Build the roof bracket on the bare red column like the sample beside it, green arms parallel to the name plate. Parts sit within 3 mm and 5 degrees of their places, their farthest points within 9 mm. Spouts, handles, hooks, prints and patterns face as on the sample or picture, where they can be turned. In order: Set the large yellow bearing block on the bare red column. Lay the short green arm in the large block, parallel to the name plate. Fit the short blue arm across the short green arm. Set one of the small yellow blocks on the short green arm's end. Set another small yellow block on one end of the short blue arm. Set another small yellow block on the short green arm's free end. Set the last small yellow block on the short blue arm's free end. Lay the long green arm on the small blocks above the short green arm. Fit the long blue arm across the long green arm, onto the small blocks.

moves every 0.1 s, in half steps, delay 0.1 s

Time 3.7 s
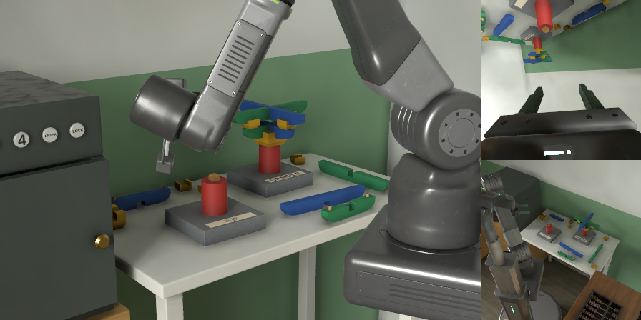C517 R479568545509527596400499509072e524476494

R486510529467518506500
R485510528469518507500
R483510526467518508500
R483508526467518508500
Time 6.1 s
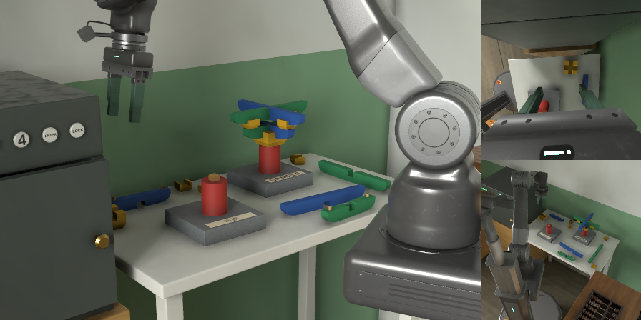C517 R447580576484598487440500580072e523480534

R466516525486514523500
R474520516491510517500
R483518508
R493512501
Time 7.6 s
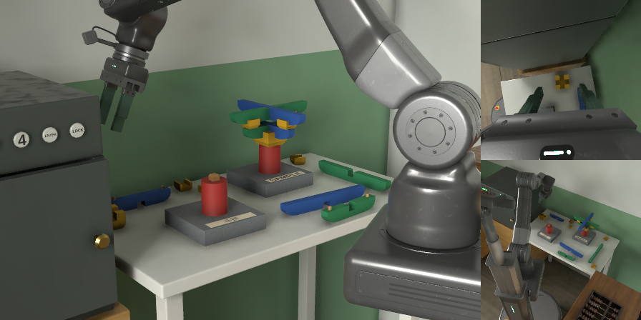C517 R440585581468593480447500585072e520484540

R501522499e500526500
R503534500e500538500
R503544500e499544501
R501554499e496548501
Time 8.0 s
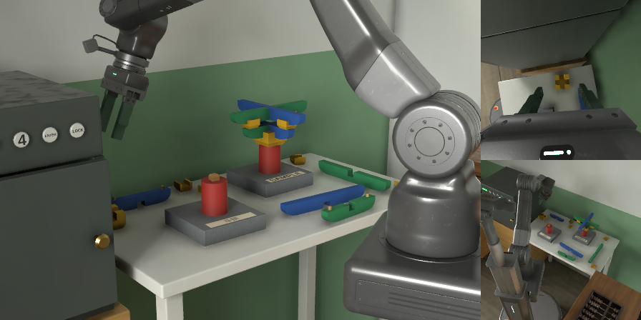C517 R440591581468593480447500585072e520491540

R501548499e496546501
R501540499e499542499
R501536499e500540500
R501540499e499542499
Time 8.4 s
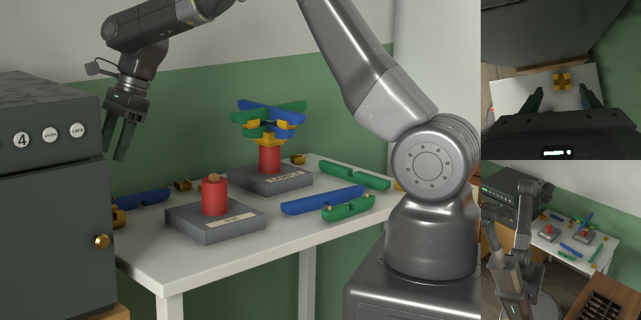C517 R440602581468593480447500585072e520501540

R501540499e499542499
R501540499e499542499
R501536499e500540500
R501538499e499542499
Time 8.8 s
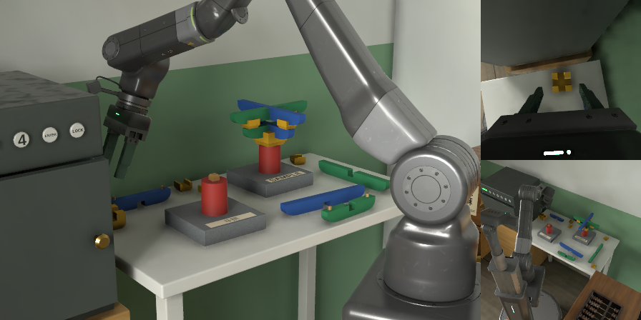C517 R440611581468593480447500585072e520510540

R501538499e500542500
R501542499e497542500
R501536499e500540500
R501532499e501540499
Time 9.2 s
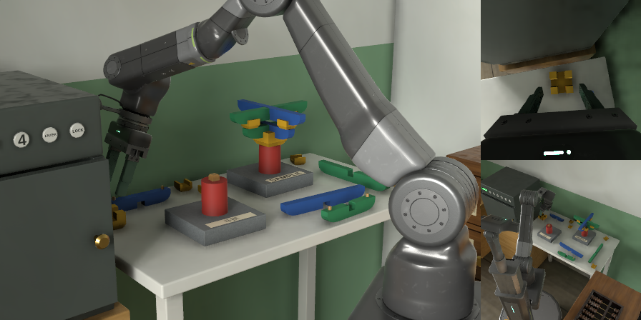C517 R440620580468593480447500585072e520519540

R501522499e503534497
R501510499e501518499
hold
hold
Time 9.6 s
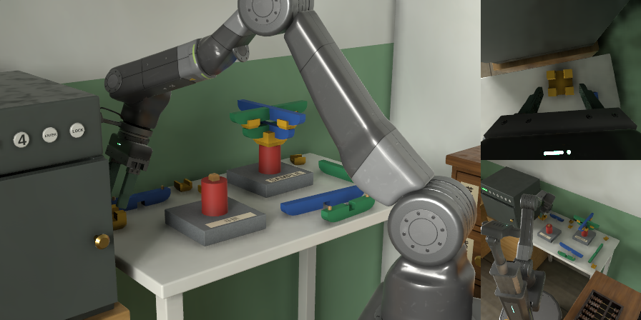C517 R440624580468593480447500585072e521523540

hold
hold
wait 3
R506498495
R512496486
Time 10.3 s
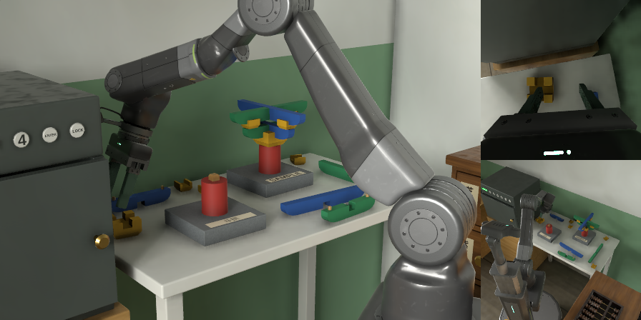C517 R440624580468593480447500585072e521523540

R522492474
R530494467
R534496469500504500500
R531498472501508499500
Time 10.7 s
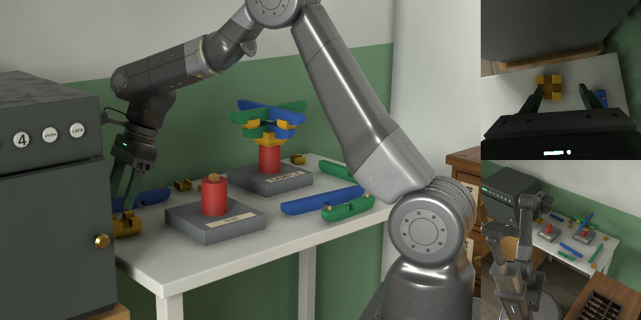C517 R445623575468593480447500585072e525518536

R522502480501510499500
R510506488500508500500
hold
hold
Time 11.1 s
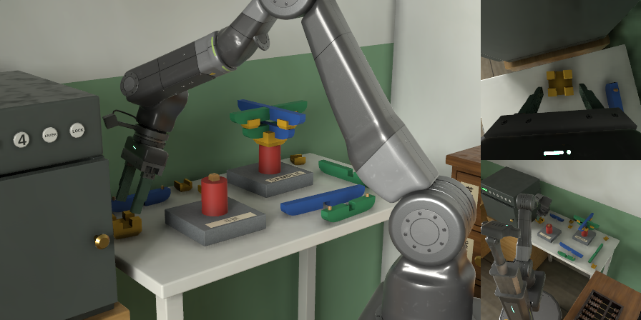C517 R449624571467593482453500588072e528516533

hold
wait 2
R499510496
R495522494
R489534491
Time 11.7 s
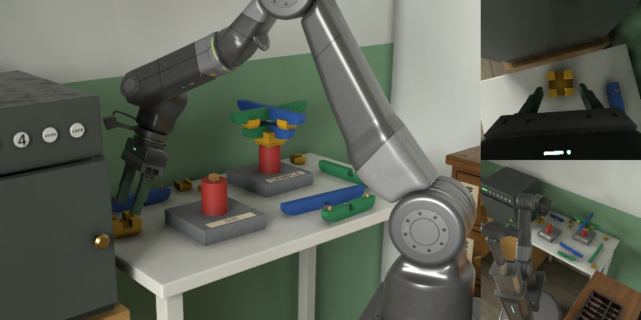C517 R448627571467593482453500588072e526517534

R488538492501502501500
R489534494
R492524494500500500500
hold
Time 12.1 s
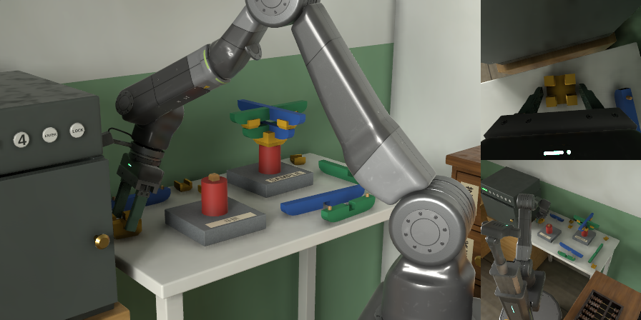C517 R446633570467593483453500588072e522520535

hold
R501498499
R501500499500500500460
R500500500500500500460
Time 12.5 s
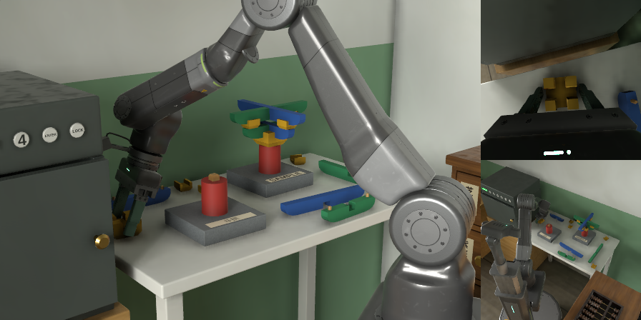C517 R445634569467593482453500588072e521520535

R500498500500500500460
hold
hold
hold
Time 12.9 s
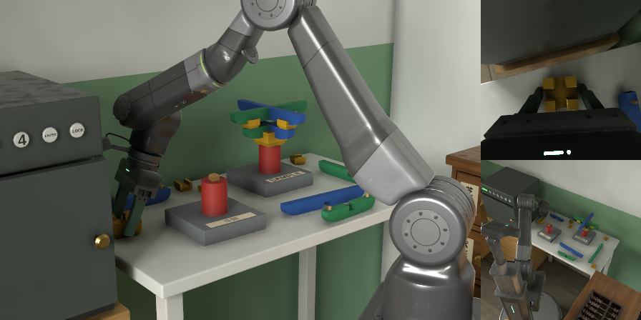C517 R445634569467593482453500588072e521521535

hold
R503498500501500501460
R503498500501500501490
R501498499500500500490
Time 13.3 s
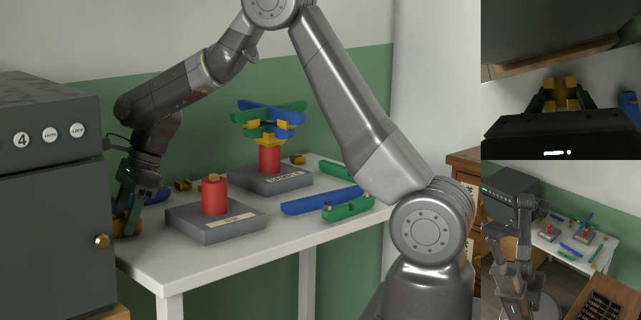C517 R445634569467593483453500588057e522520535

R501498499500500500490
R501498499500500500500
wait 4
R504490499
R508478500
R521462500
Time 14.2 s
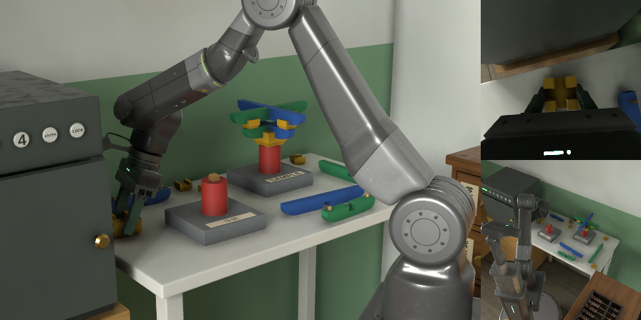C517 R446632569467593483453500588057e523519534

R534452499500498500500
R550440501500492500500
R561434501500488500500
R571432501500488500500
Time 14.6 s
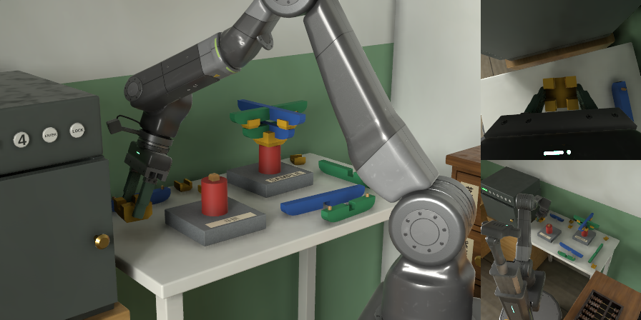C517 R454622570467593482450499587057e534512531

R573434504500488500500
R577438508499490499500
R579444512499492499500
R583452517
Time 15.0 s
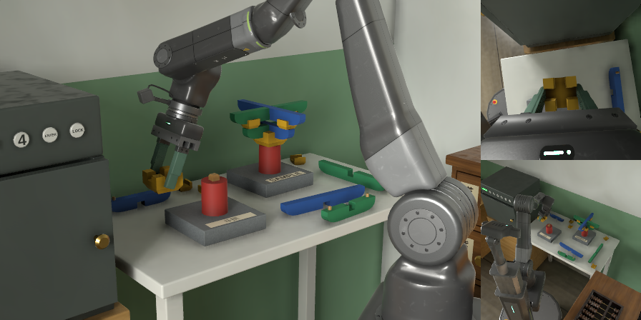C517 R470608571469593479443500582057e548505527

R583462520
R574480522
R560494521
R540506515
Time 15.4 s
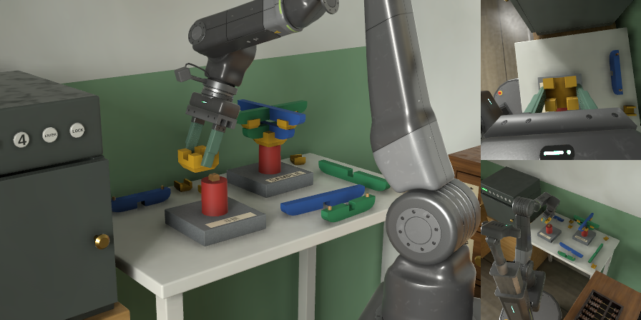C517 R487602576469593478442500582057e557502526

R522512507
R510510502
R503502500
hold
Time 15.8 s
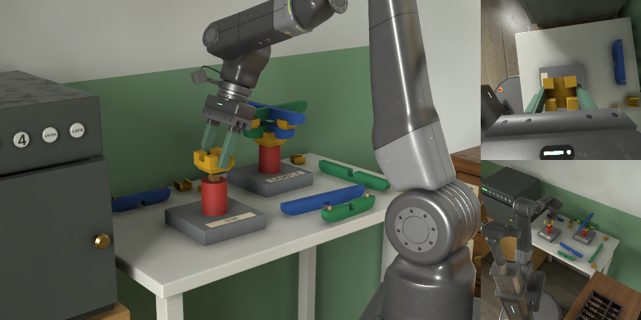C517 R491604577469593478442500582057e558502526

hold
hold
R500504500
R500512503501500499500
R501516501
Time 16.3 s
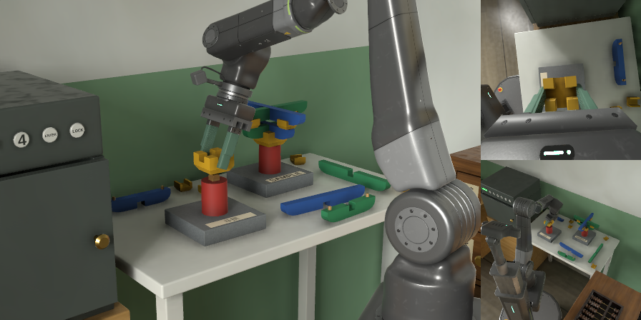C517 R491605578470593478442500582057e557502527

R500518500
R500518497
R500518497
R499520499
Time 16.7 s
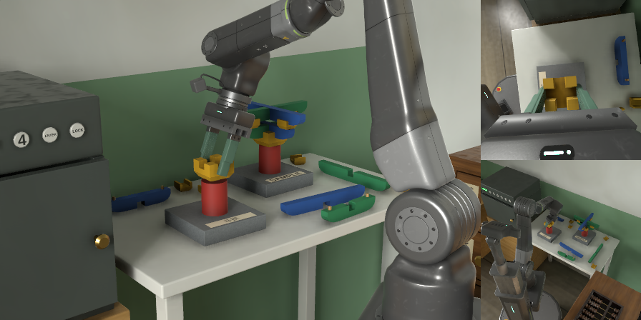C517 R491608578470593479442500582057e556503528

R499520499
hold
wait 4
R500506497
R501500499500500500515
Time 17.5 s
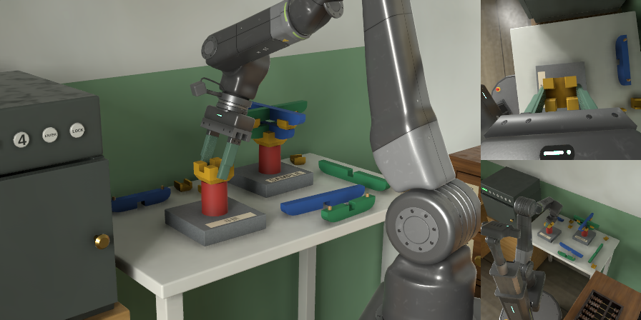C517 R491609578470593479442500582057e555503528

hold
hold
hold
R501498499
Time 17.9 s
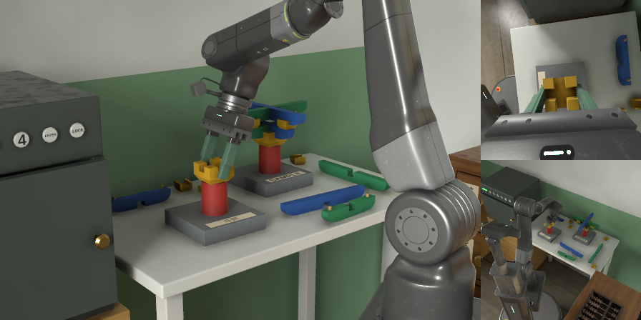C517 R491610578470593479442500582073e555503528

hold
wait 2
R504488502
R511474506
R521458514504500496500
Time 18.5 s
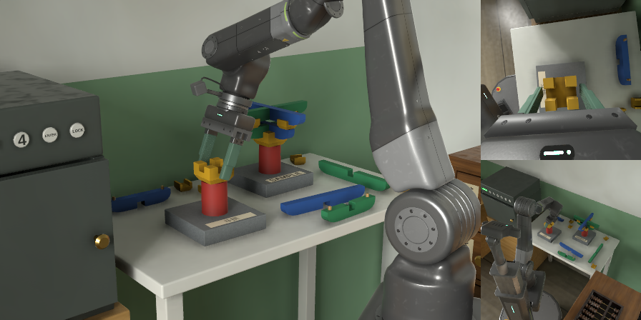C517 R491608578470593479442500582072e557503528

R532448520508498490460
R548446529514498482460
R566456537517498477460
R582482534517496474500
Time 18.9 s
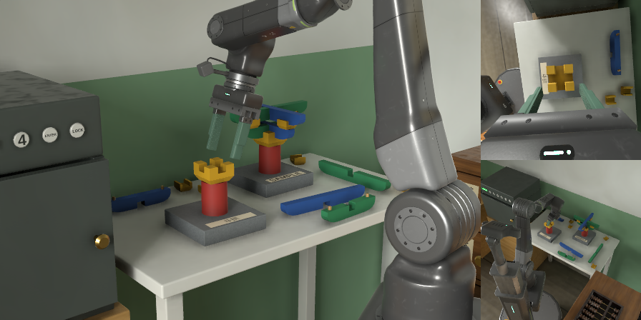C517 R500597584479597485441499581072e562501524

R592510527518496473467
R597534515523496471500
R599550502524496470500
R598558489524496470500
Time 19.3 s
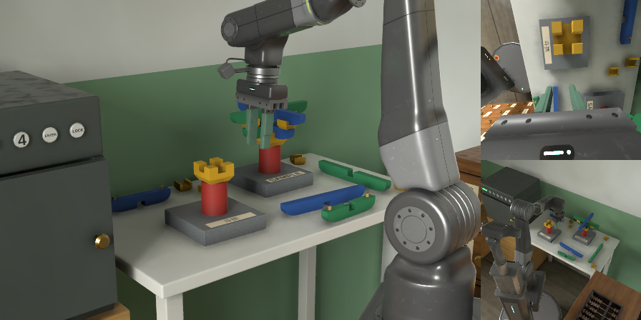C517 R520601589499600500439500579032e566500520

R596560483524496470500
R592558476524496470500
R586556476521496473500
R575548478517498480500
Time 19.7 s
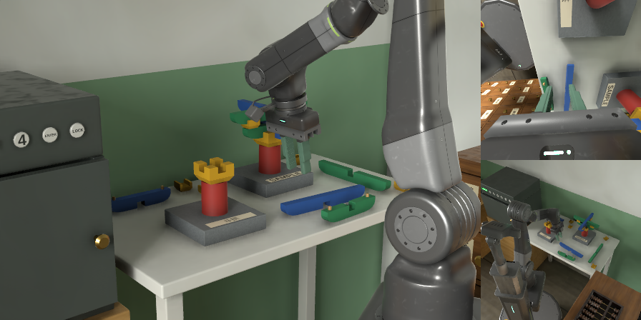C517 R540613585520596517437500577032e569499517

R559542482511498485500
R539534489
R521526497
R510514499
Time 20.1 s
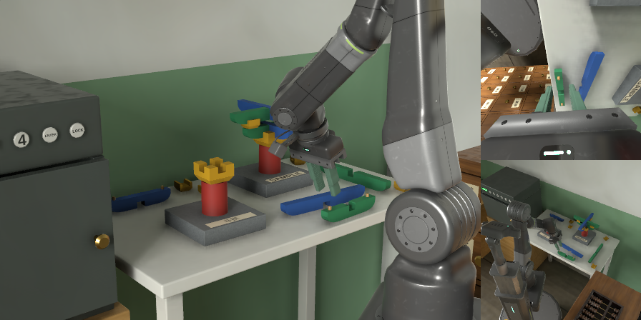C517 R551622583529593524436500577032e567499518

hold
hold
R500498500
hold
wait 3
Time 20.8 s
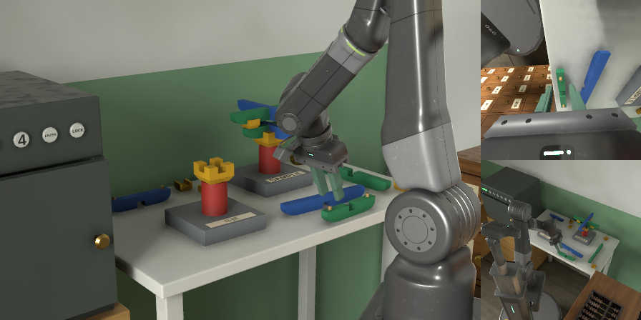C517 R552623583529593524436500577032e567499518

hold
R497500500
hold
R500500500
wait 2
R504512502501500499500
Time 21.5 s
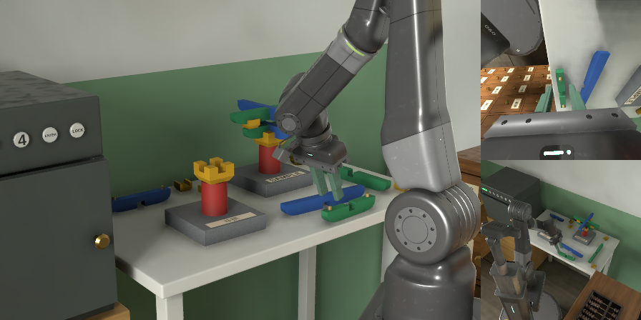C517 R552623583529593524436500577032e567499519

R507526505
R511538509
R514542509
R512536508
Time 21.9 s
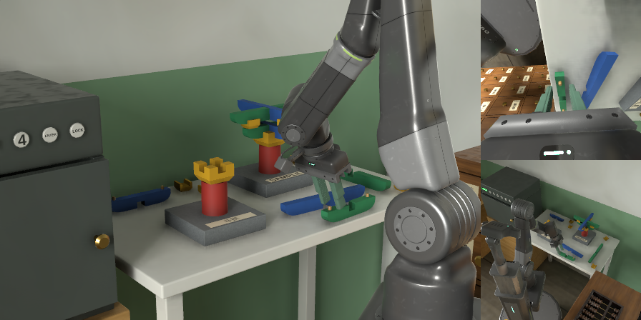C517 R554631585529593524436500577032e562501525

R510526505
R506514503
R501502501501502501500
hold
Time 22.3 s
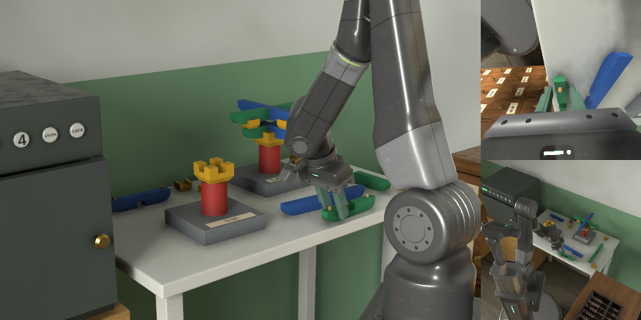C517 R555634586529593524436500577032e560502529

R500498497500500500468
hold
R500500500
hold
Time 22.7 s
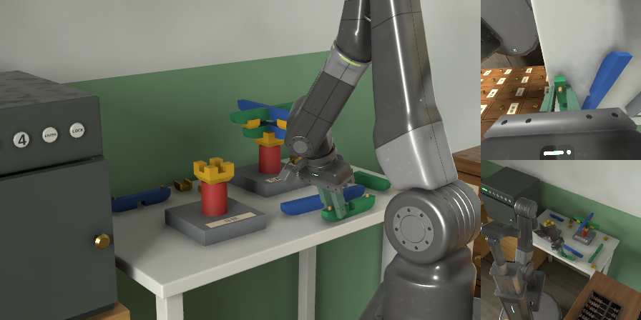C517 R555634585529593524436500577017e560502528

hold
hold
R499488499
R494474497
R483458494
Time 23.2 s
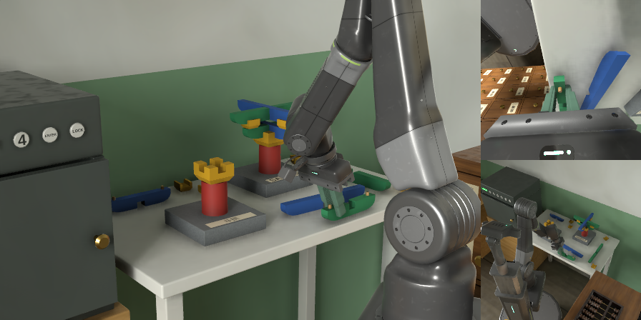C517 R555631585529593524436500577017e561501526

R471446492
R451436485
R436432480
R425434477500502500500
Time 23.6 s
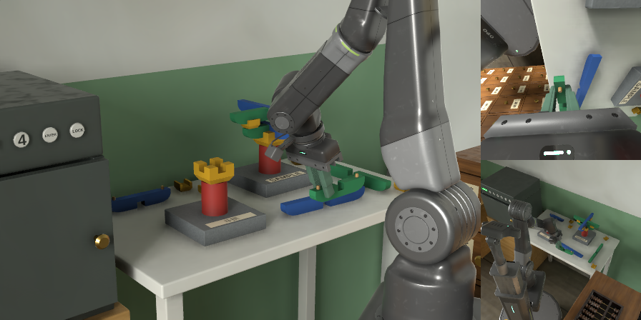C517 R545618582529593524436500577017e567499517

R418440475500504500500
R415446475500504500500
R413450476500504500500
R411452476500504500500
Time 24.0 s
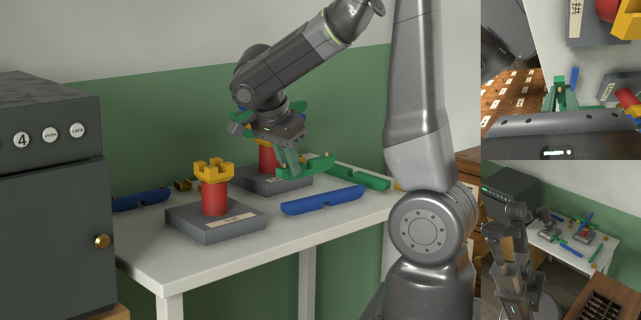C517 R524605576530592524439499579017e565499514

R409454477500504500500
R407460481499504501500
R404466484499504501500
R403472488
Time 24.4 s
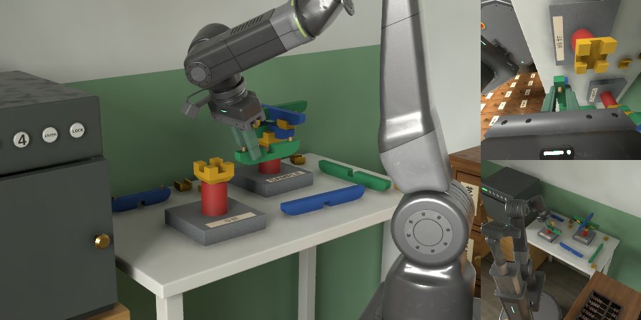C517 R506597573530593523441500581017e557501515

R405480494500504500500
R415494502
R430506507
R457514506
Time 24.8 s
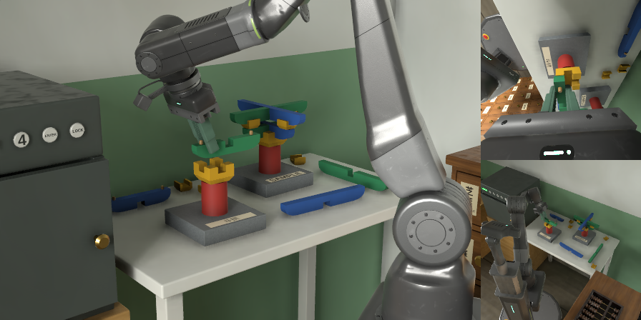C517 R487595572531592522442500582017e543505518

R478516506
R491510502
hold
hold
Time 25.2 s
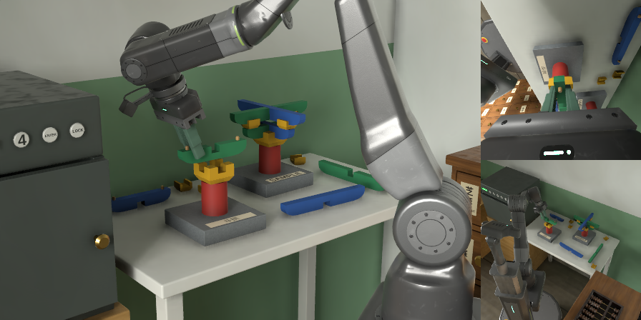C517 R484598573531593522442500582017e539507519

hold
R503498500
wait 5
R504498499
hold
hold
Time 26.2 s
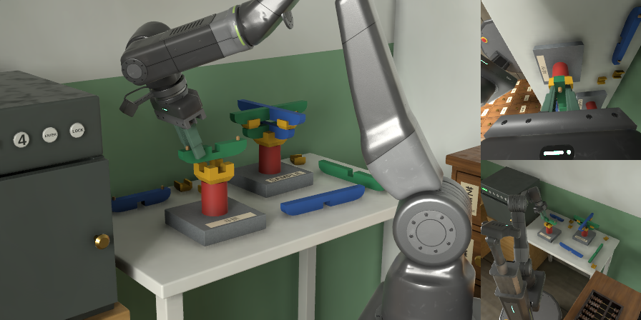C517 R484598573531593522442500582017e540507519

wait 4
R501504499
R501512499
R501518499
R501518499
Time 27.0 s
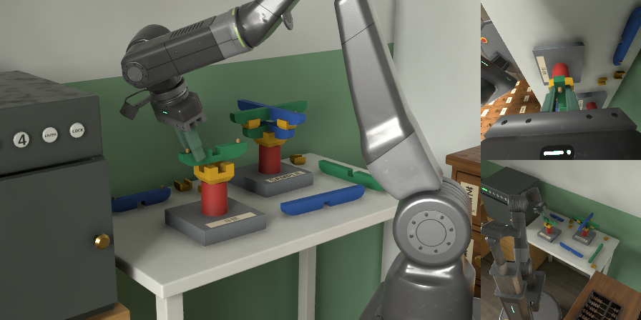C517 R484600573531593522442500582017e539507519

R501518499
R501516499500500500516
R501510499
hold
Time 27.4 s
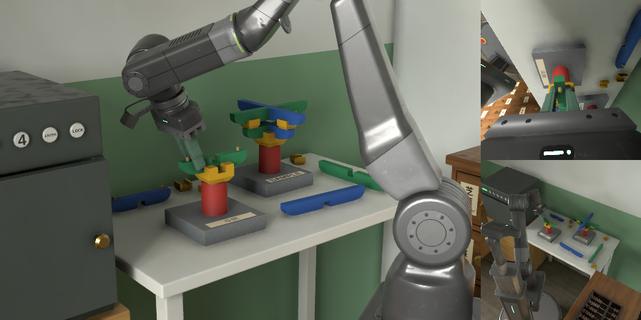C517 R484604573531593522442500582017e537508520

hold
hold
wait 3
R499488499
R496476496
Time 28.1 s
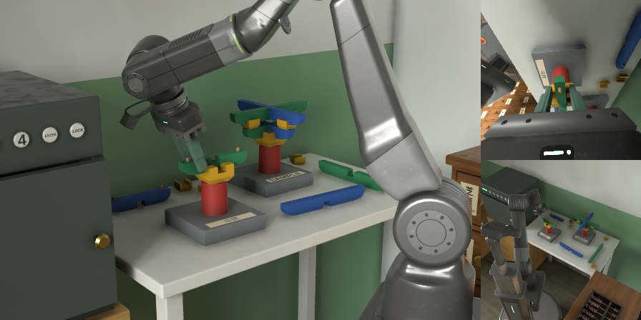C517 R484604573531593522442500582033e537508520

R490462495498500504500
R489456499495500507500
R488464511492500510500
R487482525491500511500
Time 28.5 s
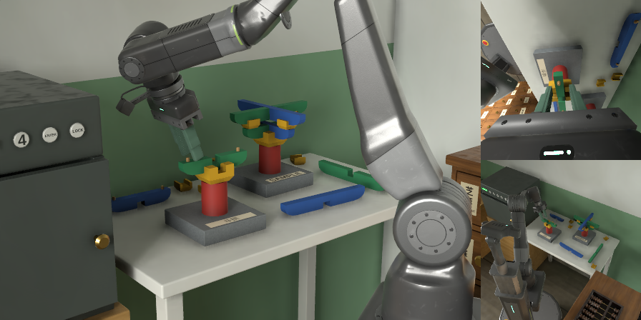C517 R481596573528594520442500582033e540507520

R483502540489500515500
R478520553486500521500
R471532564485500525500
R467538571482500527500
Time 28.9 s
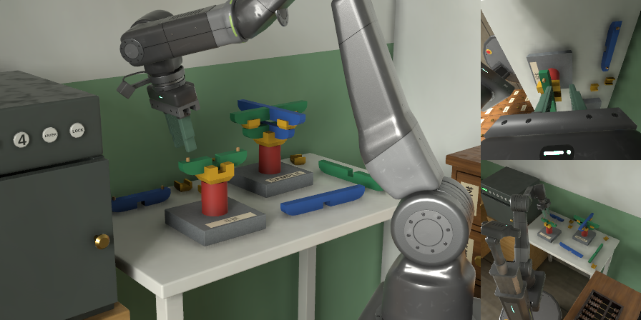C517 R476599584513599509442500582033e537509527

R464540570480500529500
R464542570480500529500
R467542571480500529500
R468542569482500530500
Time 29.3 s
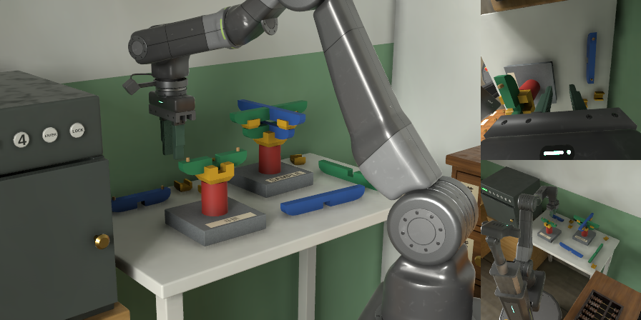C517 R468607598495600495442501582033e532516541

R471542567482500530500
R476542563482500527500
R480542553486500521500
R487538539491500514500
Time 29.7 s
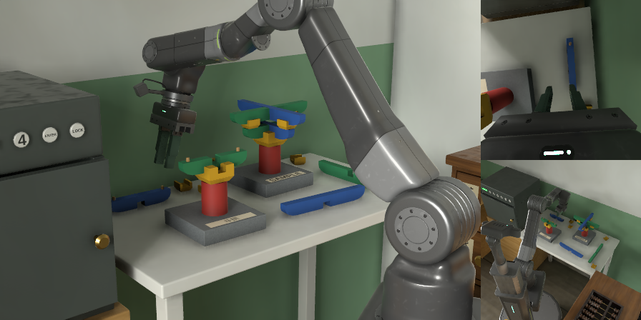C517 R462617613475595481442500582033e528526556

R492530521495500510500
R495522510
R499512501
hold
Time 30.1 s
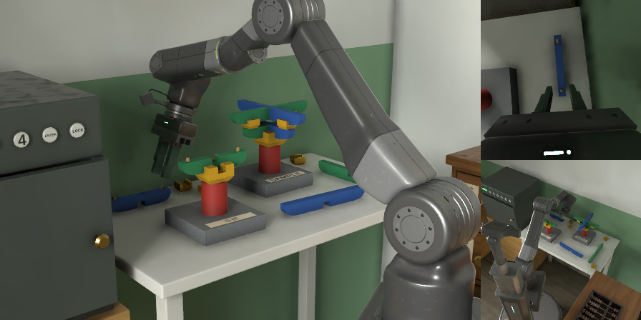C517 R460623617469593478442500581033e527530560

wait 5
R500498497
hold
R500498497
hold
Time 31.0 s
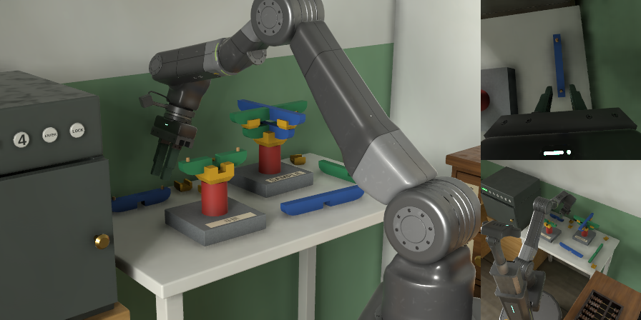C517 R460623617469593478442500581033e527530560

hold
R497508494
R493522493
R491534490
R486540488
R488534490
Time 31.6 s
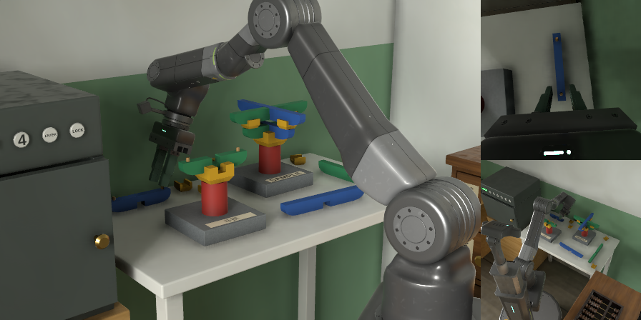C517 R458630615469593478442500581033e524532561

R492524491
hold
R500502497
hold
